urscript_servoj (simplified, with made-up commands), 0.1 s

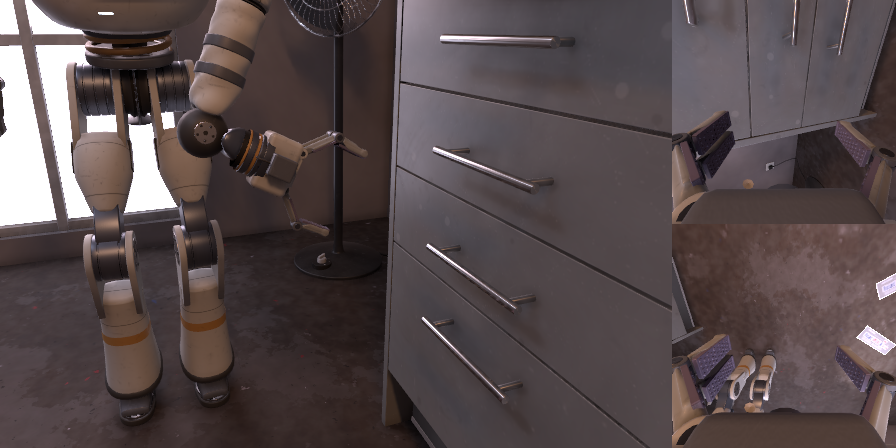R joints 111 28 49 80 107 56 -136, 467 -201 231, 0 0 -100, 0 -100 0, 120. L joints 78 -5 25 56 -99 -86 85, 356 287 95, 7 89 -46, 7 -46 -89, 120. Torso joints 424. Camera 1079 9 335, -88 32 -35, 34 94 0
right: servoj([1.9449, 0.4907, 0.8538, 1.3956, 1.8591, 0.9722, -2.3738])
right: rq_move(0)
left: servoj([1.3622, -0.0857, 0.4300, 0.9801, -1.7301, -1.4966, 1.4782])
left: rq_move(0)
set_torso([0.424])

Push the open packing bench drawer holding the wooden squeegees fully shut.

halt
